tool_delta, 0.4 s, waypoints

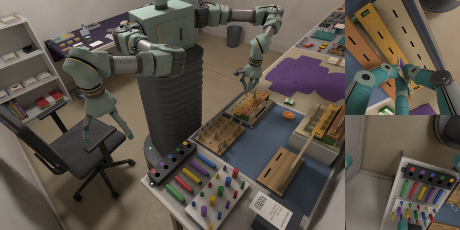R -249 473 457, 0 100 0, 85 0 53, 142, tips 0 -82 147, 71 41 147, -71 41 147. L 342 653 859, -4 100 3, -71 -5 71, 0, tips 0 9 147, 6 -5 145, -5 -5 146. Base. Camera 781, -6 68 73, 100 9 0

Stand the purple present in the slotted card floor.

R500500500500500500500i500500500 L420524529500499500503t500484491i488513490m513514489 B500500500
